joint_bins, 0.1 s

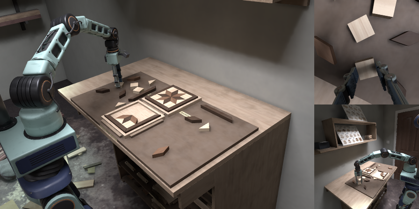R joints -46 65 -18 54 18 64 75, 556 398 48, 0 -1 -100, -71 -70 1, 43. Torso joints 439. Base. Camera -132 -950 736, 49 71 -50, 78 -61 -10

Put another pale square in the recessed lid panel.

128 127 128 128 128 129 128 65 128 128 128 128
